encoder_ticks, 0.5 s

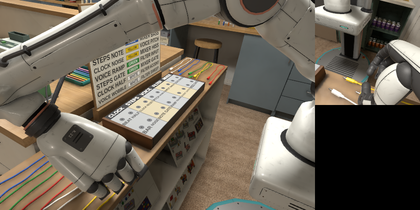R joints -39 54 63 -119 -137 98, 452 314 44, -5 -42 -91, -100 0 5, 8, tips 24 46 155, 25 88 156, 9 62 105, -14 57 94, -30 56 85. Torso joints 459. Base. Camera 234 579 421, 40 -76 -51, -87 -50 6
1600,2668,2767,690,487,3166,8,24,46,155,25,88,156,9,62,105,-14,57,94,-30,56,85,459,0,0,2048

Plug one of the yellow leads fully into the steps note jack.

1599,2669,2772,678,504,3153,7,24,46,155,25,88,156,9,61,105,-14,57,94,-30,56,84,459,0,0,2048
